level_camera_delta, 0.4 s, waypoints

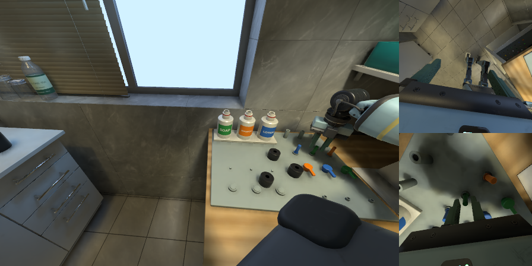R 495 397 441, 0 100 0, 82 0 -58, 25. L -321 105 -25, 0 100 0, 84 0 54, 110. Base. Head -33 36. Camera 456, 0 59 80, 100 0 0

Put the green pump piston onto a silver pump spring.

R500500500500500500495 B500500500
